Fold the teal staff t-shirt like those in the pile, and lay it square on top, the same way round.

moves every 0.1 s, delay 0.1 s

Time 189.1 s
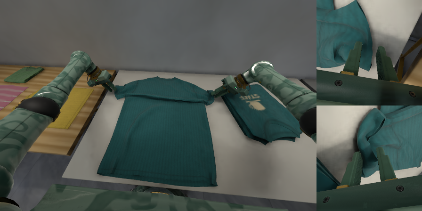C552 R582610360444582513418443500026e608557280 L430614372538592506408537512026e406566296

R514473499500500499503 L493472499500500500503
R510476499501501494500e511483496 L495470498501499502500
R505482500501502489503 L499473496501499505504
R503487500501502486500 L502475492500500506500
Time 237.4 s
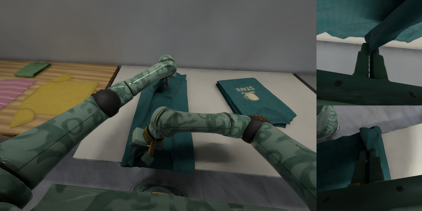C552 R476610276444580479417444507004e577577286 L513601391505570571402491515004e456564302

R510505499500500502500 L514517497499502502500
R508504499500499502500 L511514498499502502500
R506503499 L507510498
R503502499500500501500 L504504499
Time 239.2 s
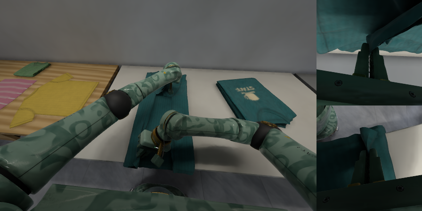C552 R480612276441578479420441506004e584580282 L519609390505572569402489518004e466563300

R509502498500500501500 L510508498500500501500
R507503498 L508506498
R504502499 L505504498
R503501500500500500509 L503503499500500500509
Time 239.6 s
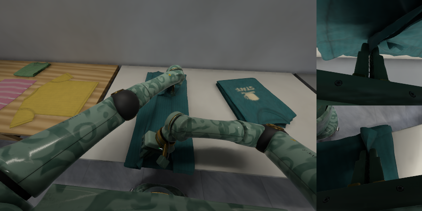C552 R483613275440577479420440506004e587580280 L523612390504572569403487519004e474560298

R502500500
R501498499500500500513 L501500499500500500517
R501497499 L500499499
R501497500 L500499500
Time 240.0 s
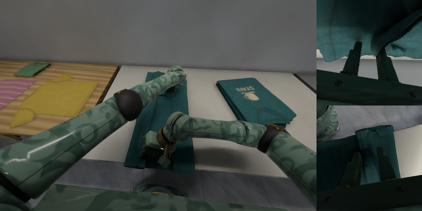C552 R484613275440577479420440507026e588580279 L523613390504572569403487519026e476559297

R501497500
hold
hold
hold
hold
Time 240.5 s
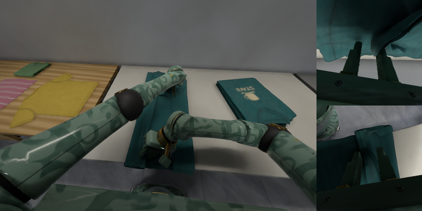C552 R485612275440577479420440507026e589580280 L524613390504572569403487519026e477558296

R501497500 L503499499500503498503
R503494501 L506499499500505495506
R505491502 L508501498500507493500
R507489502 L511500497499509492504
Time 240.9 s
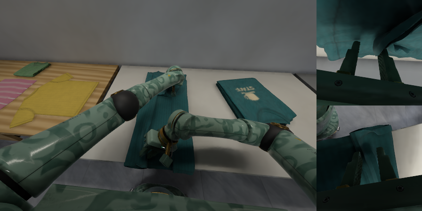C552 R486611276440577479420440506026e590579280 L525613390511572569403492523032e473561297

R508487502 L511499497499510492500
R508487502e507494500 L510499497499509493504
R507487502 L509500498499509493500
R507487502 L508500498499508493500
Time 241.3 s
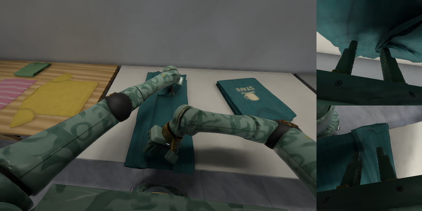C552 R489606277440577479420440507026e593576281 L530613389528571565407503537040e467565299

R506489502 L506499498500506495500
R504493501 L504498498500504496500
R502496501
L500500499500501499503
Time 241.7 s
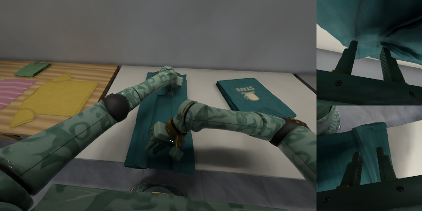C552 R491602278440577479420440506026e595573281 L532612388538569562411509544040e464566299

hold
L500499500
hold
hold
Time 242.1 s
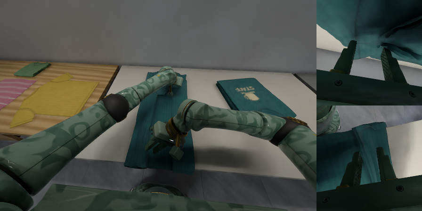C552 R491601278440577479420440506026e595572282 L532612388538569562411510544043e464566299

hold
R504497501501501497500 L500498499
R509493503502501494503 L500496498
R515490507502501490500 L499493498
R520488511502502487500 L498491498e491498504
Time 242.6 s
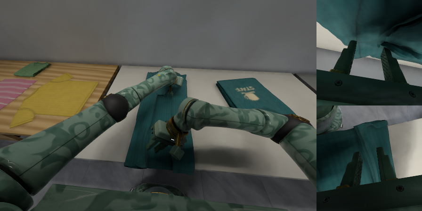C552 R493600278443580480418443506029e595569283 L532612388538569562411510544043e463567300

R523488515503502485500 L498489497
R525490518504502485500 L498488497
R527491523507500487500 L499486496
R529491527509499489504 L499484496
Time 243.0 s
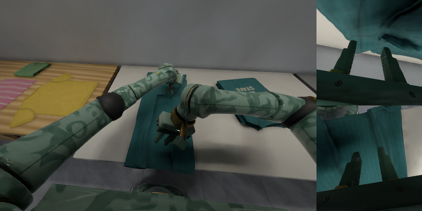C552 R503595285460591486408461507029e596555288 L532607387538569562411510544043e459566301

R530492532511498490500 L499482495
R531493538511497490500e510485497 L498481495
R531495540511497490500 L496484496
R530497541511497491500 L495487497
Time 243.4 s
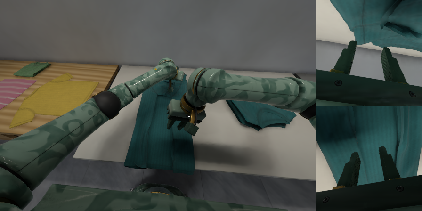C552 R516592299474597499403474500033e601546288 L531600385538569562411510544043e456566302

R528499542512496493500 L487490497499501502500
R526500542513494496503 L478493497499501503500
R526500543513493497500 L467495498499501503500
R525500544513493497500 L459495498498501503500
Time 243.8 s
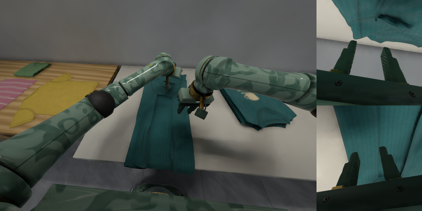C552 R528591317483597515402485490036e605545285 L525596383537570561411508545043e449566303

R522500545513493497500 L454495499498501504500
R521500545513493497500 L453497499499501504500
R520501546513493497500 L455498500499501503500e464499498
R518501547512493498503 L457499501498502503500
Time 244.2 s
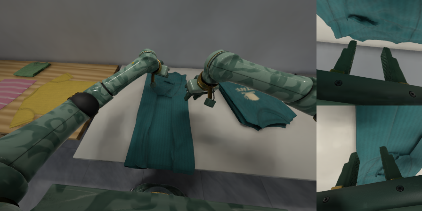C552 R538591336485594531403492478036e608548283 L506594383534573559411504546043e434568303

R516503546511493500500 L462501503498504503500
R514505546510493502500 L466503505498505502497
R513509547509493503500 L468505506498505502500
R511511546509493503500 L469507508498505502500
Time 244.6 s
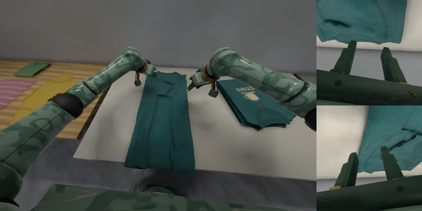C552 R546592357482588543406497467039e606553283 L490594384535575556414502551040e422567301

R509513546510494502500 L471509509498506502500
R508514544509494502500 L474509509498506502500
R505512536508495502500 L479508508499504502500
R503509525506496501500 L485506506499503502500
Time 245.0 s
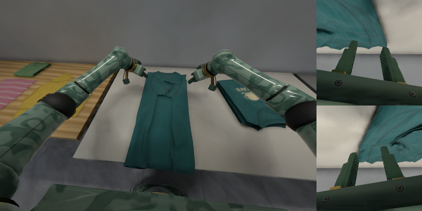C552 R550597377475582551410499457039e599558286 L477598388537578551418501558040e417566300

R501505513 L492503503
L498500501500500500500
hold
hold
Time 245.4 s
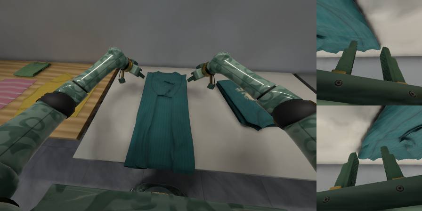C552 R551600384472579554411500454039e595560288 L473600390537579549420500560040e417566300

hold
B502500500
L500499499 B506500500
B510500500
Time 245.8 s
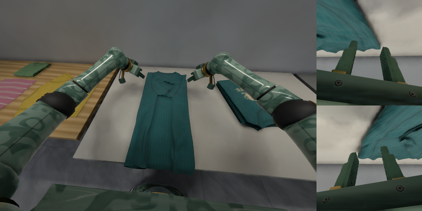C552 R551600384472579555411500454039e595560287 L473600390537579549420500560040e417566300

B514500500
B516500500
B518500500
B518500500
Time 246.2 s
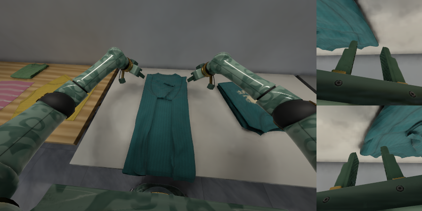C552 R551600384472579555411500454039e595560286 L473600390537579549420500560040e417566299

B517500500
B514500500
B511500500
B507500500
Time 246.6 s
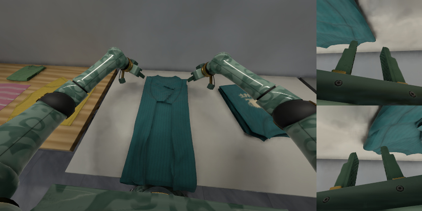C552 R551600384472579554411500454039e595560287 L473600390537579549420500560040e417566300

hold
hold
hold
R498499503501500501500 L503500504500500499500
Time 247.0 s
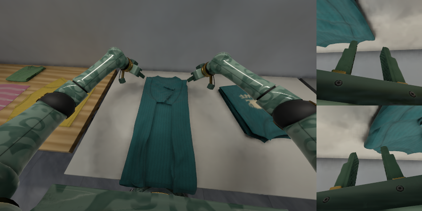C552 R551600384472579555411500454039e595560288 L473600390537579549420500560040e417566301

R496500508 L507501509501500498500
R494502512501500502500 L511502513502500498500
R491503515502499504500 L513504517502501497500
R491505516503499505500 L513507518502501496500
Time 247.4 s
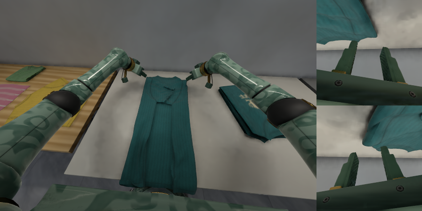C552 R549601388470578555411499454039e592560289 L477601395539577550420501560040e421565302

R492508516503500504500 L512511517502500495497
R493512514503499505500 L511515514502501495500
R493515512503498505500 L509517511502502495500
R495519507503498504500 L506519507502502495500
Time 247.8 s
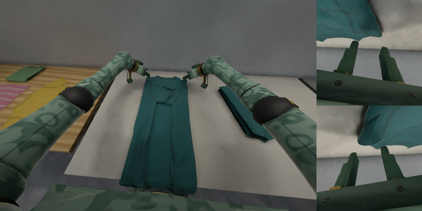C552 R546605395463573558412494452039e583561292 L482606402546573551422506562037e433563305

R497521503502498503500 L502520504501502496500
R499518501 L500517501
R500513500 L501511499
R500506499500500500497 L500505499
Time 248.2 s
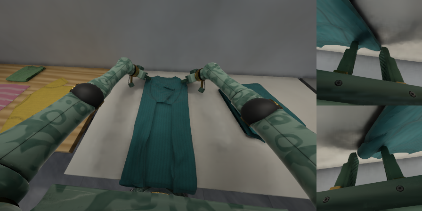C552 R544613396459570558414492450039e576564293 L483614404550570551423509564037e442561306

R500501499500500500496
hold
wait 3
R500499499500500500503
hold
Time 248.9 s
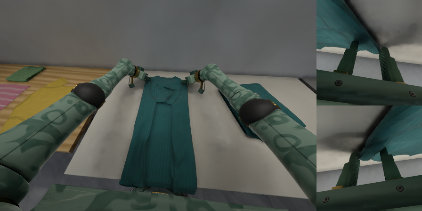C552 R544615396459570558414492450035e575565293 L483615404550570551423509563037e444560306

R500501500 L500500499
R500501500501500500494 L500501499500500500495
R499500499 L500501499
R499500498500500500494 L502499498500500500494
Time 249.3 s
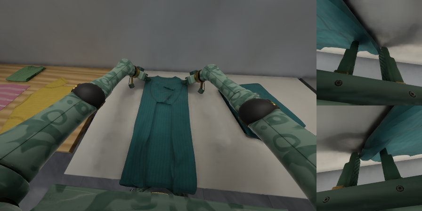C552 R544615396459570558414492450032e575565293 L483616403550570551423509563032e444560306

R498500498
R497500498500500500494 L501500498500500500494
R497500498 L503500497
R498500498500500500494 L503500497500500500494
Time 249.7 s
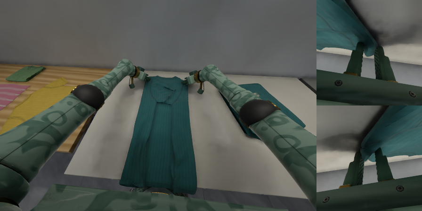C552 R544615396459570558414492450021e576565293 L484616403550570551423509563020e443562305

R497500498 L502499498
R497500498500500500493 L502499498501500500493
R496500497500500500493 L503499497500500500493
R496500497 L503500496500500500495
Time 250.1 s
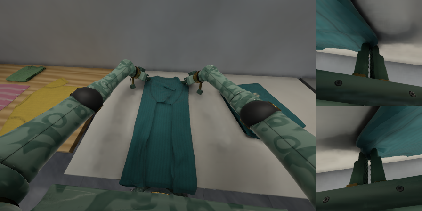C552 R542615395459570559414492450007e576566292 L485616402550570551423508563005e440564304

hold
L501500499
hold
hold
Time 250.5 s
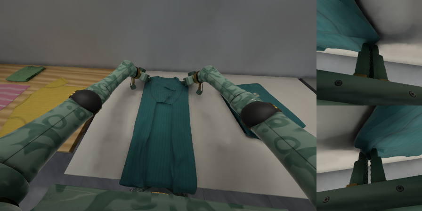C552 R541615395459570559414492450007e577567292 L486616401550570551423508563003e439566304

hold
R499495499501500497500 L498493500502500502500
R499489497502500495500 L497487498503500504500
R499484495503497495500 L496483495503503505500
R500482493503493496500 L496482493503508504500
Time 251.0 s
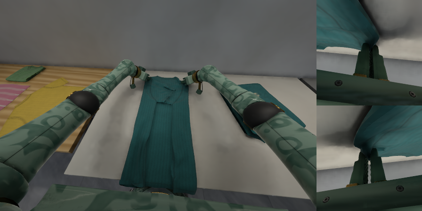C552 R541613394462571560414496450007e580566291 L485613401548570553423505563003e436567303

R502483493501488498500 L496482493502512502500
R502485493500486500500 L497484493501514500500
R500486491500485501500 L498485492500515499500
R500486489501484501500 L498487490500515499500
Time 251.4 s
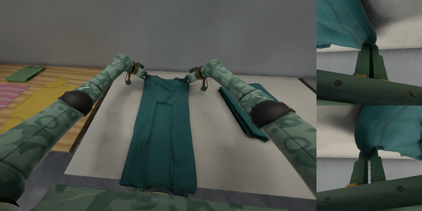C552 R542606391456571555422500437007e584565291 L483606398553571547434500575003e431566303

R500485488501484502500 L498486489501515499500
R500485488501485502500 L498486487501516498500
R499486486501485502500 L498487485500516498500
R500488485501485502500 L498488483500515498500
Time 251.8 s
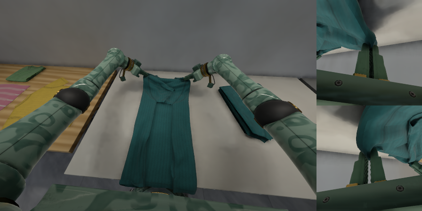C552 R542600387443569545438500421006e586563291 L483600394563569535452500588003e429564304

R500490483501485502500 L497489482501515498500
R500491482502485502500e507496499 L497491481501515498500
R500492480503485501500 L498493479503515498500
R500493478505486501500 L498494477505514499500
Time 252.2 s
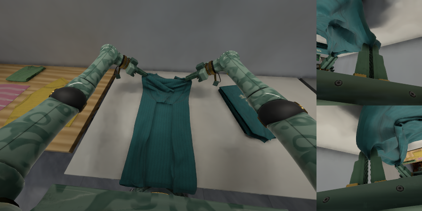C552 R542596380433567532458501409006e588562290 L481596386572567521473499596003e427563304

R498494475506486501500 L498494474505514499500e481510492
R497495473505486501500 L498495472505515498500e481509491
R497495472505486501500 L498496470505515498500
R497496471506486501500 L498497469505514498500
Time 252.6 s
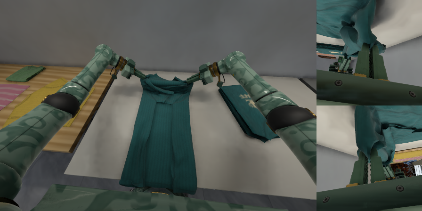C552 R541593370426564523477509403006e595565286 L480593376576564511493491599003e419567300

R497498470506487501500 L498498469506513498500
R497499471506488501500 L498498470506512498500
R498499472508490500500 L498499471507510499500
R498499472509492500500 L498500471508509499500
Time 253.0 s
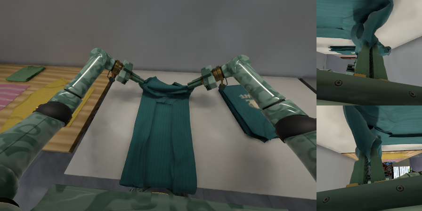C552 R540592357422561515496518402006e601569280 L479592363579561502512482598003e411573295

R497499471509493500500 L498500470509508498500
R497500472508493500500 L498500470509507498500
R497500472508493500500 L498500471508507499500
R497500472508493501500 L498500471508507499500
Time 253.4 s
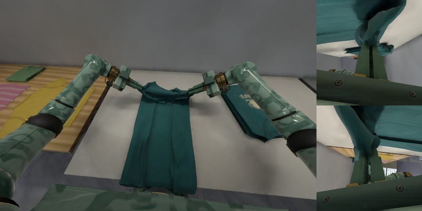C552 R539592346421560515507531405006e608573271 L478592351580560501522468592003e404579287

R498501472508493501500 L499501471508507498500
R498501473508493500500 L498501472508506498500
R498501478506495500500 L498501477506505499500
R498500484504496500500 L499501483504504499500
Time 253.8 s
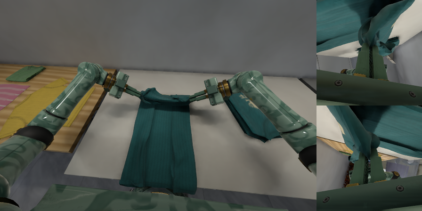C552 R538593334420558514516543411006e613576262 L477592338582558501530457585003e397583278

R499500492502498500500 L500501491502503500500
L500500497501501500500
hold
hold
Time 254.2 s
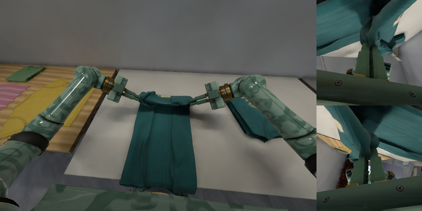C552 R538593330420558514518547414006e615577259 L477593334582557501532453582003e395584275

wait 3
R500499499
hold
B496500500
B486500500
L500498498 B472500500
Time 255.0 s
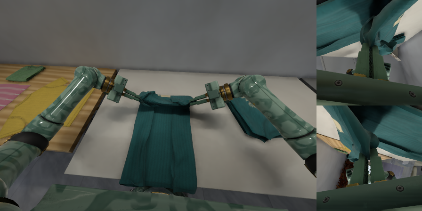C552 R537593329420558514519546413006e615577259 L477593334582557500532453582003e395584275

B459500499
B449500499
B442500499
B440500499
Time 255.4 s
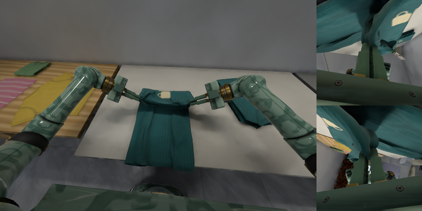C552 R537593330420558514519547413006e615577262 L477593334582557500532453582003e396584278

B441500499
B446500500
B454500500
B465500499
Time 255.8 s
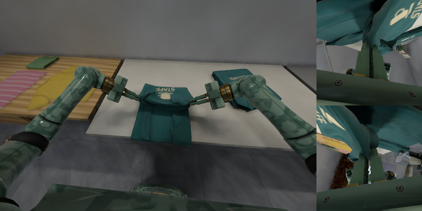C552 R537593330420558514519547414006e615577262 L477593334582557501532453582003e396584278

B479500499
hold
hold
hold
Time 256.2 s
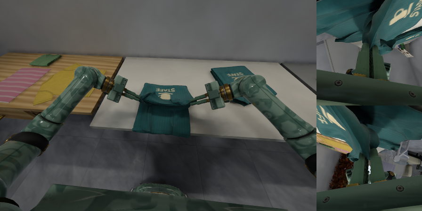C552 R538593330420558514518547414006e615577259 L477593334582557501532453582003e395584275

hold
hold
hold
R500500498503498499500 L499500497503502500500
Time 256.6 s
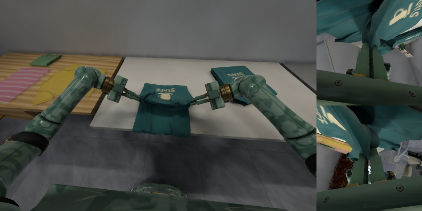C552 R538593330420558514519547414006e615577259 L477593334582557501532453582003e395584275

R499500494506497499500 L498500494506503500500
R499501491509495499500 L497501490510505500500
R499503489512493498495 L497503487512506501500
R498504487513493498500 L498504486513507501500
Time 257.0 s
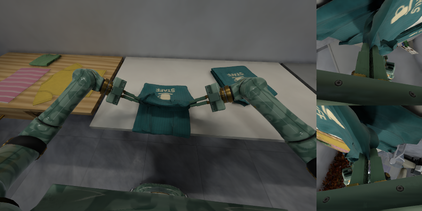C552 R537593327420558515524555420006e615578257 L476593331582557503537444575003e394585273

R499504487513493498500 L498504486513507501500
R499505486513493498500 L497505485513507500500
R499506485513493498500 L498507485513507500500
R499508484513493497500 L498508484514507500500
